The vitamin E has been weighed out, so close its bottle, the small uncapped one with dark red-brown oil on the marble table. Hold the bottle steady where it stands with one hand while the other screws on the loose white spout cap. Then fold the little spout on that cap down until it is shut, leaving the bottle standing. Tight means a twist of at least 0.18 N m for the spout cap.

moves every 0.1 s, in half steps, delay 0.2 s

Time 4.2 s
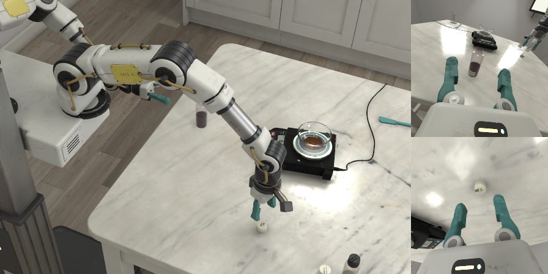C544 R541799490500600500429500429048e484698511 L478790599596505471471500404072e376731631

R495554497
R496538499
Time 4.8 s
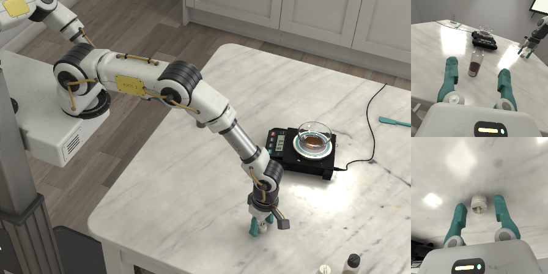C544 R541815489500600500429500429048e486710510 L478790599596505471471500404072e376731631

hold
hold
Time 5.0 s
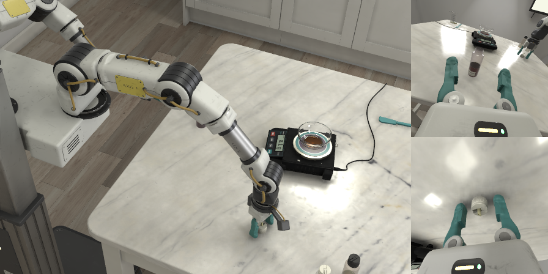C544 R541815489500600500429500429048e486710510 L478790599596505471471500404072e376731631

hold
hold
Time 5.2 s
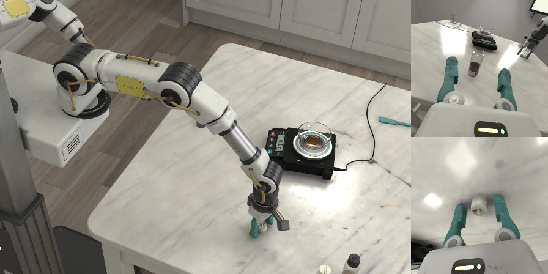C544 R541815489500600500429500429048e486710510 L478790599596505471471500404072e376731631

R496496501500498500500
R494480503500492500500 L500500500
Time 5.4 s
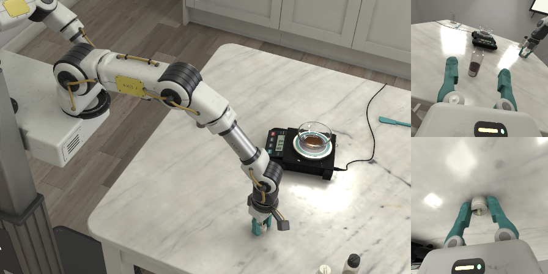C544 R541815489500600500429500429026e486710510 L478790599596505471471500404072e376731631

R492462512500480500500 L502504498e496512499
R482436534500466500490 L504508497e497520496
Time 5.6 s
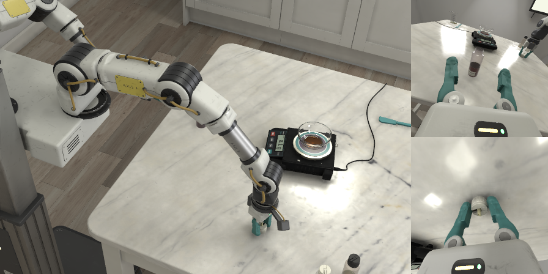C544 R541815489500600500429500429026e486710510 L478790599596505471471500404072e376731631

R471422563500456500500e477410509 L506510497e499522494
R461422585500454500500e469408508 L507510497e504518491
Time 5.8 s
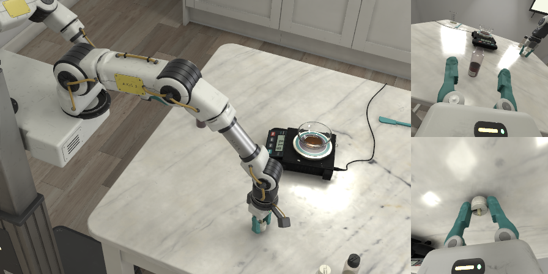C544 R541813489500600500432500427026e486707510 L479790599596505471471500404072e376732631

R456434598502456502500e465418509 L509512496
R453448605502462502500e471434518 L509512494
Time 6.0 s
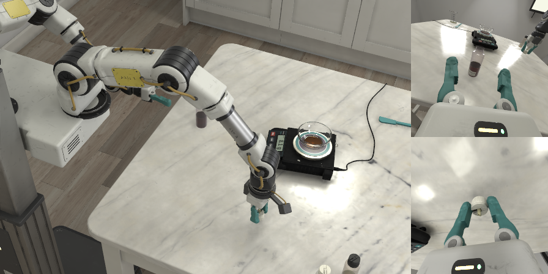C544 R538805495500600499445500417026e484697511 L480791599596505471471500404072e376734631

R452456609500464502500 L509510494
R450464612500466502500 L509510494
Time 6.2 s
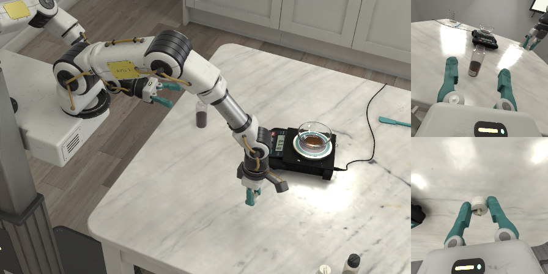C544 R534798504501600500458500409026e480688512 L481793598596505471471500404072e377736630

R449468614500468502500 L509510496
R449472614502468500500 L509510496
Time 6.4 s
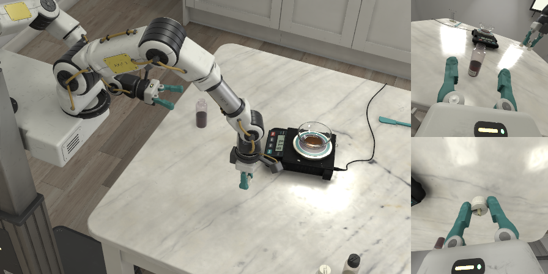C544 R529794515501600500470500405026e477682515 L482794598596505471471500404072e378737629

R447474614502468500500 L509510494
R447478614500470502500 L511510494
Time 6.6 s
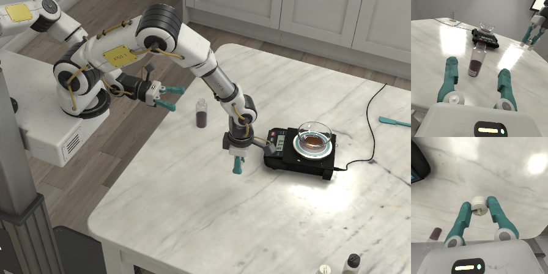C544 R525791526500600499480500402026e475677520 L483795598596505471471500404072e379738628

R447482614500470502500 L511508494
R449486616500470502500 L511508494
